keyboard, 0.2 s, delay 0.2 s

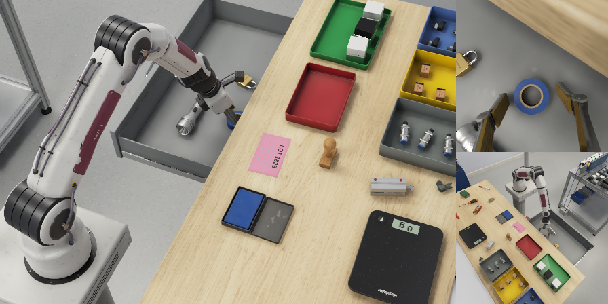R -49 1509 1293, 37 91 17, 42 0 -91, 89. Camera 1534, -4 79 61, 100 5 0

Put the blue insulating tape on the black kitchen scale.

> x39
